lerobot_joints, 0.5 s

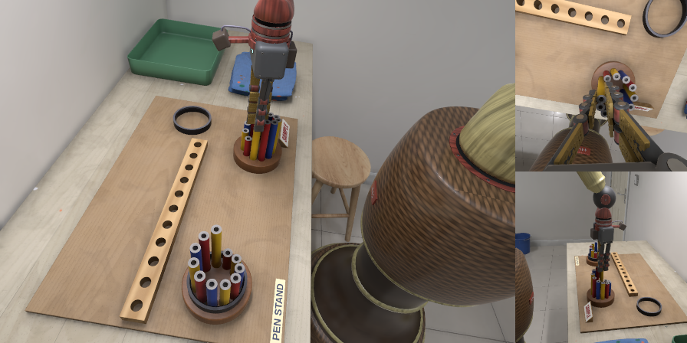R joints -2 10 26 110 0 34 163, 504 17 153, 0 0 -100, 33 -94 0, 14. Torso joints 244. Camera 435 506 553, 7 -65 -75, -97 -23 10
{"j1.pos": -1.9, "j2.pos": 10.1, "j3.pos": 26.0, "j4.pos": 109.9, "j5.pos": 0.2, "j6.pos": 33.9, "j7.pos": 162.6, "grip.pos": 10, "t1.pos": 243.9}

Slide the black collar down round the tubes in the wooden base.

{"j1.pos": -1.6, "j2.pos": 9.6, "j3.pos": 25.8, "j4.pos": 110.1, "j5.pos": 0.9, "j6.pos": 34.2, "j7.pos": 161.6, "grip.pos": 20, "t1.pos": 243.9}
